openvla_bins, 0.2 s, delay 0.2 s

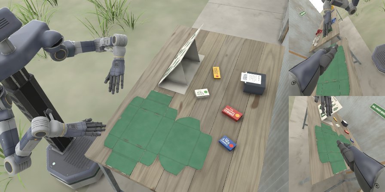R -292 195 1086, 18 60 78, 90 -42 11, 28, tips 56 104 75, 26 141 101, 5 153 102, -18 145 98, -39 120 89. L -157 -82 1278, 8 69 72, 21 -72 66, 30, tips 58 -101 76, 27 -140 101, 5 -153 102, -18 -145 98, -39 -121 88. Base. Camera 1922, -9 -64 -76

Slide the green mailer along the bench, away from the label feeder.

149 143 145 128 128 128 76 128 128 128 128 128 128 128 128 128 128 128 128 128 128 128 154 141 147 125 118 117 77 128 127 127 128 128 128 128 128 128 128 128 128 128 128 128 128 128 128
